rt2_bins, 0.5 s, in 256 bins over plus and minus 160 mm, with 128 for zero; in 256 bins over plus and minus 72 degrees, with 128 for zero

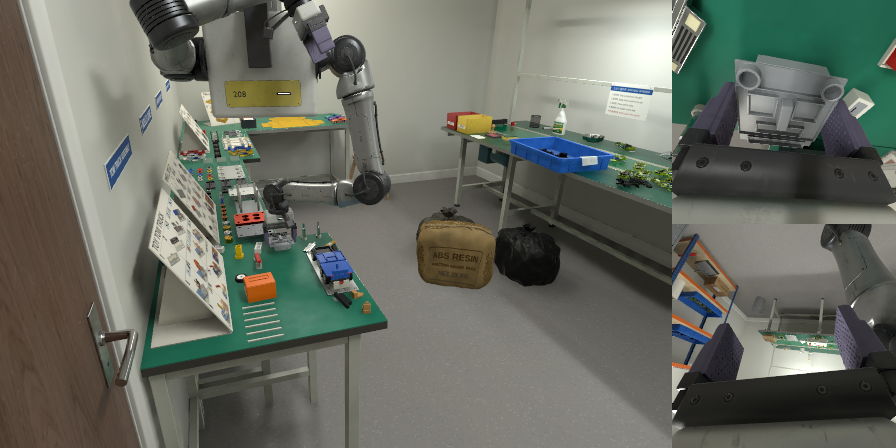R 207 166 646, 16 43 -89, -95 -16 -25, 94. L -12 9 39, 0 0 -100, 25 -97 0, 83. Base. Camera 1332 155 674, -92 3 -40, 4 100 -1

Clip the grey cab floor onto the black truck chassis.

0 128 128 128 128 128 128 0 160 176 178 128 128 128 55 128 128 128
